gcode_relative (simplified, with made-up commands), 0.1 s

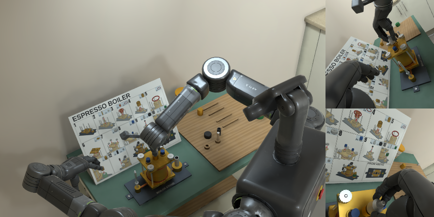R 491 -56 183, 5 -1 -100, 47 -88 3, 14, tips 13 32 124, 23 62 125, 5 59 125, -10 43 56, -22 42 51. L 596 195 209, -4 -28 -96, 10 95 -28, 96, tips 15 12 123, 21 -106 124, 4 -106 125, -13 -107 122, -28 -104 102. Base. Camera -147 727 1281, 45 -60 -66, -83 -56 -6

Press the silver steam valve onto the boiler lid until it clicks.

T1 G91 G1 X-0.5 Y0.0 Z-3.6 A0.0 B0.0 C0.0 S0.0
